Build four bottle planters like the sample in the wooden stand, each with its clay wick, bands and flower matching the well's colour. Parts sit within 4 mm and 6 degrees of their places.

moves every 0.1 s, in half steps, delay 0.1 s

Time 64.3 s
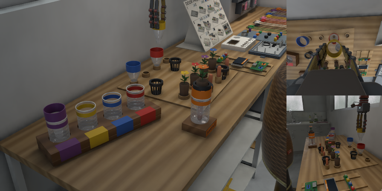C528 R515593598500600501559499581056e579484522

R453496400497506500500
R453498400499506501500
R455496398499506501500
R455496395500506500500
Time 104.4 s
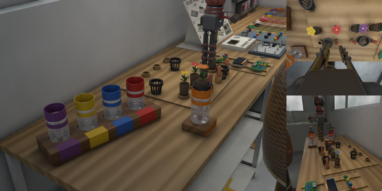C528 R567616541499600499555501584036e604460497

R504520502
R501506499501500499500
hold
hold
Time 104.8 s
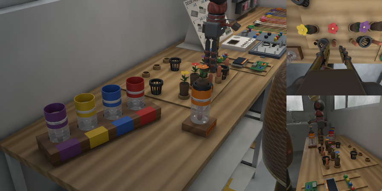C528 R568620541500600500554500584036e602462498

hold
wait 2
R500496500
hold
hold
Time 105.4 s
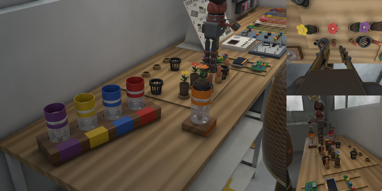C528 R567620541500600500554500584036e602462498

R503498500
hold
R504502499
R504512499
R504524499
R504534499
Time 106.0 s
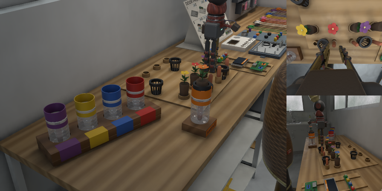C528 R567622541500600500554500584036e602463499

R503534497
R503528497
R503516497
R504506499
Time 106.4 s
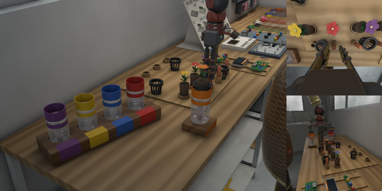C528 R567630541500600500554500584036e598468503

hold
hold
R503496500500500500476
hold
hold
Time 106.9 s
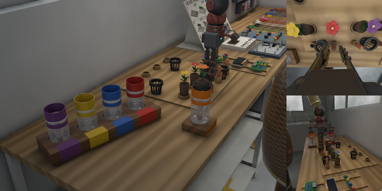C528 R568630541500600500554500584036e598468503

hold
hold
hold
hold
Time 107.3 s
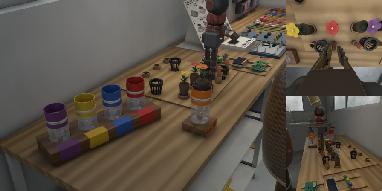C528 R568630541500600500554500584016e598468503

hold
R501488499
R501472499
R501456499
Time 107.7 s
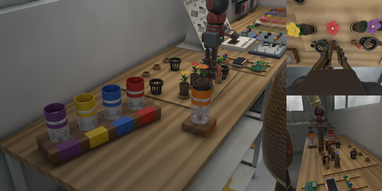C528 R567628541500600500554500584016e599466502

R504448499
R503440500
R500432500
R492422494
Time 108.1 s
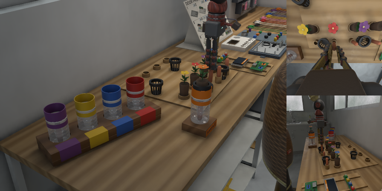C528 R567616541500600500554500584016e604459496

R482408486500502500500
R465404475
R447412464499504501500
R430434455497506500500
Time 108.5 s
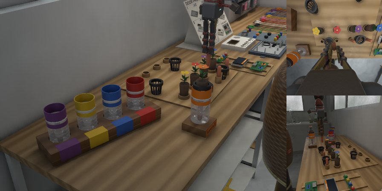C528 R562600537500600501555499583016e609452487

R417454448497508500500
R410472444499508501500
R409484439499508501500
R409490439499508501500
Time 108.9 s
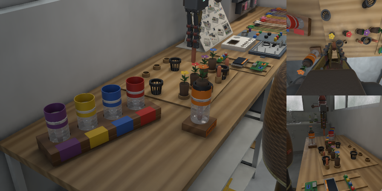C528 R544591527501600501560499580016e606450480

R409492439499508501500
R407494441499508501500
R407494441499508501500
R406494439498508504500
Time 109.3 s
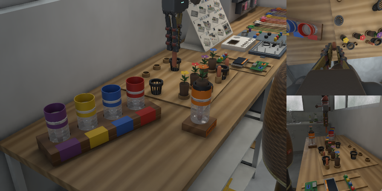C528 R525590515501600501564499577016e596452477

R407492438498508504500
R409492439499508501500
R409494439499508501500
R407494441499508501500
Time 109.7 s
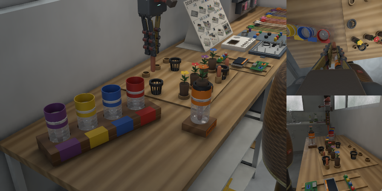C528 R505589502501600500569499573016e586456474

R409494439500508503500
R409492439500508503500
R410492441500508503500
R410492441499508501500
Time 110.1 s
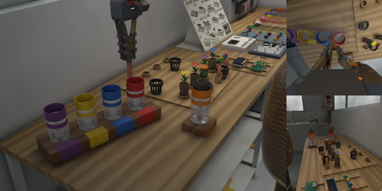C528 R485588490501600501573499569016e574462470

R410494441499508501500
R410496441499508501500
R410500441500508503500
R417506446500508503500
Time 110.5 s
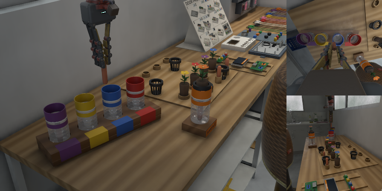C528 R465588478501600500577499564016e561471465

R432516454500506503500
R454528469500504503500
R480538486
R497548497
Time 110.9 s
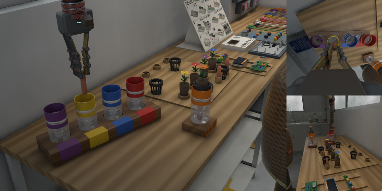C528 R451593469501600501579499561016e550482461

R506552500
R506550500499500501500
R504544499
R504530499
